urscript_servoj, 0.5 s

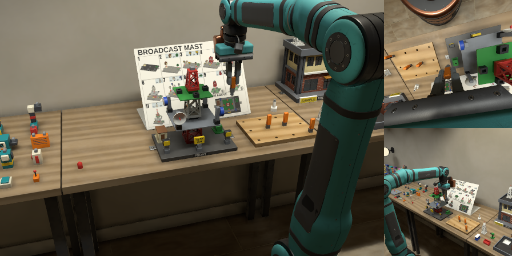R joints -7 -10 109 0 81 3, 547 59 225, 0 0 -100, -7 100 0, 15. Camera -605 434 707, 86 -18 -48, -20 -98 0
servoj([-0.1232, -0.1781, 1.9099, -0.0044, 1.4073, 0.0526])
rq_move(220)

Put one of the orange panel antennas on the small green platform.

servoj([-0.3584, -0.1823, 1.8148, 0.0025, 1.5096, 0.2871])
rq_move(239)
